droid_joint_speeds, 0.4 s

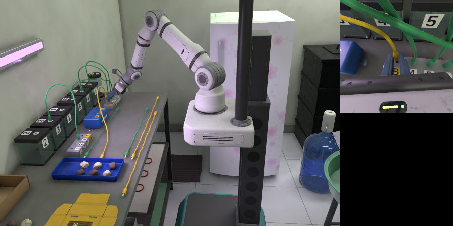R joints 34 49 102 107 35 -144, 678 -263 872, 76 16 -63, 21 -98 0, 11. Torso joints 518. Base. Camera 7 1367 1518, 17 -90 -41, -99 -16 -5

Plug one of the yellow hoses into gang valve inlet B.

[0.00, 0.06, -0.02, 0.03, 0.01, -0.04, 1.00, 0.000, 0.000, 0.000, 0.000]
